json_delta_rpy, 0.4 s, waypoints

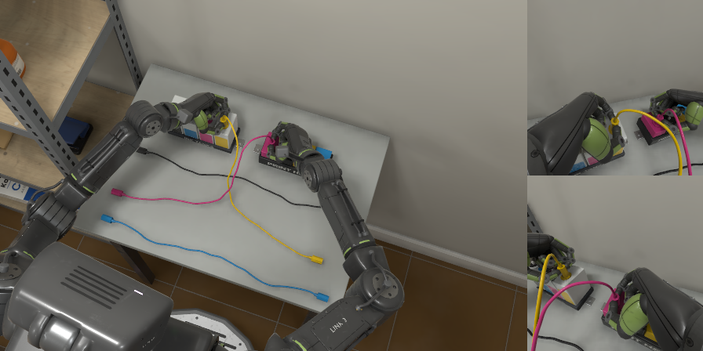R 607 -67 70, -4 64 -77, 99 12 5, 2, tips 21 35 105, 18 61 107, 6 45 63, -10 43 56, -22 42 51. L 608 50 105, 3 -65 -76, -100 2 -5, 2, tips 20 -35 105, 18 -61 107, 6 -45 63, -10 -43 56, -22 -42 51. Base. Camera 15 -237 1378, 36 11 -93, 33 -95 1

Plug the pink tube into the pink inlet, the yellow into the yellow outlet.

{"right": {"position": {"x": -0.9, "y": 0.5, "z": 2.2}, "rotation": {"roll": 0.1, "pitch": 0.1, "yaw": 0.0}, "grip": 0.00, "thumb": {"thumb_x": 0.7, "thumb_y": 23.3, "thumb_z": -16.4}, "index": {"index_x": 6.1, "index_y": -28.3, "index_z": -20.8}, "middle": {"middle_x": 0.0, "middle_y": 0.6, "middle_z": -0.9}, "ring": {"ring_x": -0.3, "ring_y": 0.8, "ring_z": -0.9}, "little": {"little_x": 0.3, "little_y": 0.0, "little_z": 0.1}}, "left": {"position": {"x": -0.6, "y": -0.5, "z": 2.9}, "rotation": {"roll": -0.2, "pitch": 0.1, "yaw": 0.0}, "grip": 0.00, "thumb": {"thumb_x": 1.6, "thumb_y": -24.0, "thumb_z": -17.2}, "index": {"index_x": 6.2, "index_y": 27.8, "index_z": -19.8}, "middle": {"middle_x": 0.0, "middle_y": 0.3, "middle_z": 0.4}, "ring": {"ring_x": -0.3, "ring_y": -0.1, "ring_z": 0.1}, "little": {"little_x": 0.7, "little_y": 0.8, "little_z": 0.7}}, "base": {"forward": -0.3, "left": 0.1, "turn_left": 0.0}}
